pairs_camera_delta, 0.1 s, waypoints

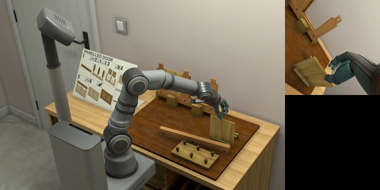R 361 90 1850, 29 86 42, 59 -51 63, 23, tips 12 22 105, 20 57 105, 6 57 105. Base. Camera 1269, -6 -84 -54

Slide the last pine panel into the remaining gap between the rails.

position x=+1 y=+23 z=+14 rotation rx=-0.1 ry=+0.0 rz=-0.1 grip=-1 thumb thumb_x=+0 thumb_y=+0 thumb_z=+0 index index_x=+0 index_y=+0 index_z=+0 middle middle_x=+0 middle_y=-1 middle_z=+1 | base forward=+0 left=+0 turn_left=+0.0
